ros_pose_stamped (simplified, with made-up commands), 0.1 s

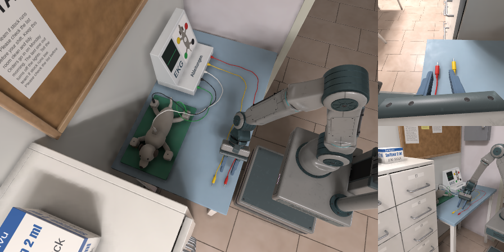R 399 211 55, -3 72 -69, 99 11 7, 34. Base. Camera 431 457 1022, 18 -35 -92, -92 -40 -3
pose: {position: {x: 0.3986, y: 0.2114, z: 0.0555}, orientation: {x: -0.602, y: -0.696, z: -0.283, w: 0.270}}
gripper: {position: 0.0341}
base: {forward: 0.0000, left: 0.0000, turn_left: 0.000}

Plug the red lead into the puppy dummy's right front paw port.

pose: {position: {x: 0.3898, y: 0.2146, z: 0.0476}, orientation: {x: -0.623, y: -0.664, z: -0.289, w: 0.297}}
base: {forward: 0.0001, left: 0.0000, turn_left: 0.000}
